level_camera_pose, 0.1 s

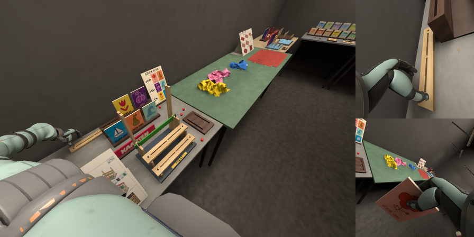R 495 161 148, 4 99 17, 22 -17 96, 3, tips 14 31 105, 21 46 106, 6 47 106. L -629 604 398, -8 99 -10, 6 -10 -99, 57, tips 13 -5 105, 20 -75 106, 5 -74 105. Base. Head 28 44. Camera 661, -2 73 69, 100 2 0
R624540287504599517522483596003t500500500i500500500m500500500 L343651349492599490506490401057t500500500i500500500m500500500 B500500500 E500500

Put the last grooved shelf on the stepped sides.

R624540287503599517522483596000t501504499i499498499m500498499 L347652356495599490521491403058i500501500
